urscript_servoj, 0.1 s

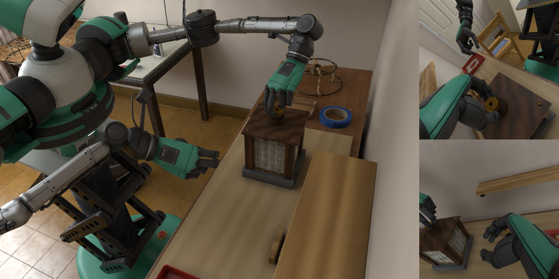R joints 82 56 -78 133 -144 56 -59, 484 -15 1033, 20 74 -64, 97 -26 1, 20, tips 15 30 124, 24 64 125, 7 64 125, -10 40 66, -22 39 59. L joints 104 32 -90 43 129 -100 -95, 586 220 1031, 1 -1 -100, 37 93 0, 27, tips 15 -26 124, 24 -68 126, 6 -67 126, -10 -42 60, -22 -41 55. Torso joints 242. Base. Camera 771 -498 1533, -39 67 -63, 90 43 -10
servoj([1.4344, 0.9854, -1.3544, 2.3171, -2.5052, 0.9741, -1.0338]) # right
rq_move(203) # right
set_thumb([0.015, 0.030, 0.124]) # right
set_index([0.024, 0.064, 0.125]) # right
set_middle([0.007, 0.064, 0.125]) # right
set_ring([-0.010, 0.040, 0.066]) # right
set_little([-0.022, 0.039, 0.059]) # right
servoj([1.8069, 0.5556, -1.5677, 0.7524, 2.2446, -1.7504, -1.6552]) # left
rq_move(184) # left
set_thumb([0.015, -0.026, 0.124]) # left
set_index([0.024, -0.068, 0.126]) # left
set_middle([0.006, -0.067, 0.126]) # left
set_ring([-0.010, -0.042, 0.060]) # left
set_little([-0.022, -0.041, 0.055]) # left
set_torso([0.242])
set_base([0.000, 0.000, 0.0000])

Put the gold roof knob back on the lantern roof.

servoj([1.4340, 0.9858, -1.3543, 2.3164, -2.5046, 0.9726, -1.0344]) # right
rq_move(202) # right
set_middle([0.006, 0.064, 0.125]) # right
set_little([-0.022, 0.039, 0.060]) # right
servoj([1.8060, 0.5464, -1.5687, 0.7375, 2.2433, -1.7639, -1.6626]) # left
rq_move(174) # left
set_thumb([0.016, -0.023, 0.124]) # left
set_index([0.024, -0.070, 0.125]) # left
set_middle([0.006, -0.069, 0.126]) # left
set_little([-0.022, -0.041, 0.054]) # left
set_base([0.000, 0.000, -0.0004])
